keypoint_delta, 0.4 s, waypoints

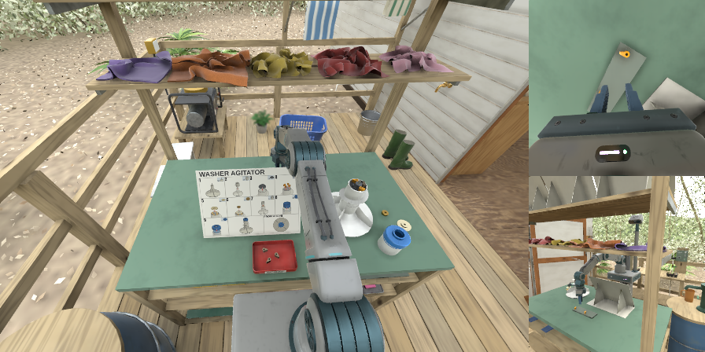R 81 733 758, -1 100 0, 61 0 -79, 31. Base. Camera 824, 0 71 70, 100 0 0

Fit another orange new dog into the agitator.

R437532504500500501499500500 B500500500
